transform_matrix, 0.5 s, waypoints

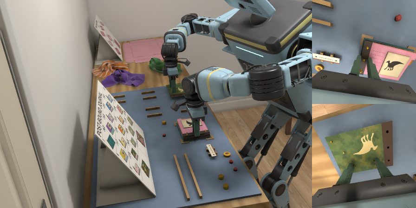R 342 -393 36, 1 0 -100, 31 95 0, 63. L 478 62 44, 0 0 -100, -30 -95 -1, 19. Base. Camera 1072 1084 763, -35 -83 -44, -90 43 -9
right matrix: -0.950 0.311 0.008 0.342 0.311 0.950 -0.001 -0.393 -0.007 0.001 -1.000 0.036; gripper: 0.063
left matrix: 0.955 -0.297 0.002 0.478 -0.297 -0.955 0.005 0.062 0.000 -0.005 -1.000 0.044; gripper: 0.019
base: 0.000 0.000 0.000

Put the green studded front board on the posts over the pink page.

right matrix: -0.950 0.311 0.008 0.350 0.311 0.950 0.000 -0.368 -0.008 0.002 -1.000 0.066; gripper: 0.054
left matrix: 0.955 -0.297 0.002 0.478 -0.297 -0.955 0.005 0.063 0.000 -0.005 -1.000 0.048; gripper: 0.032
